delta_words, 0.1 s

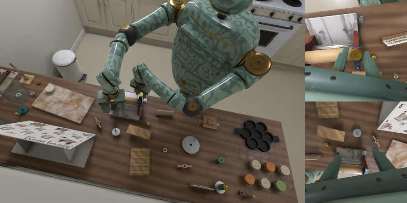R -130 720 351, -4 99 -9, -98 -5 -18, 72. L -5 847 514, 0 100 1, 87 0 -49, 36. Base. Camera 1014, 7 87 48, 100 -8 0

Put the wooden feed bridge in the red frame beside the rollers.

R right 2 down 3 ccw 1 L up 2 tipaway 0 B500500500
